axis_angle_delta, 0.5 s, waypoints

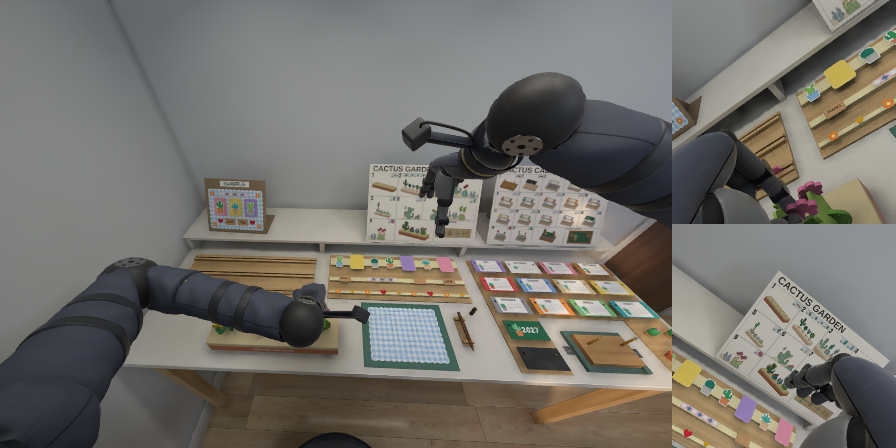R 487 -150 467, 0 0 -100, 100 0 0, 96, tips 15 -12 123, 21 106 124, 4 106 125, -13 107 122, -28 104 102. L 412 70 175, 4 -2 -100, -99 -13 -4, 0, tips 15 -41 124, 17 -56 125, 6 -45 64, -10 -42 57, -22 -41 52. Base. Head 5 41. Camera 134 5 728, 75 6 -66, 8 -100 0

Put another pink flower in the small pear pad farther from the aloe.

right position: -0.1 0.1 0.0
left position: -0.1 0.0 -0.5; rotation: -0.75 0.31 -0.58 0.2; thumb: 0.0 -0.5 -0.2; index: 0.1 0.6 -0.2; middle: 0.0 0.0 0.0; ring: 0.0 0.0 0.0; little: 0.0 0.0 0.0
base: 0.0 0.0 0.0
head: 0.8 0.6
